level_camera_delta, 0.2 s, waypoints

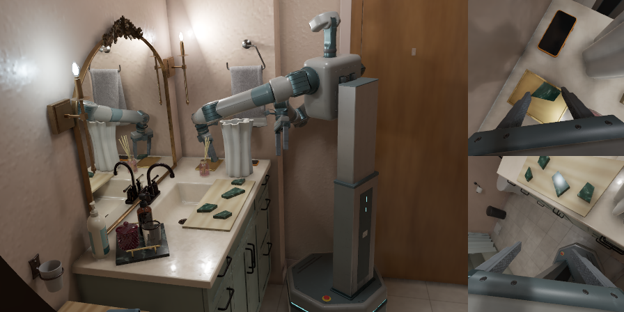R 202 773 2155, -6 84 -54, -21 52 83, 128. L -180 900 2461, 23 97 9, 38 -1 -93, 79. Base. Camera 958, -2 34 94, 100 6 0

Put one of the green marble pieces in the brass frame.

R500500500 L501507500500500500490 B500500500
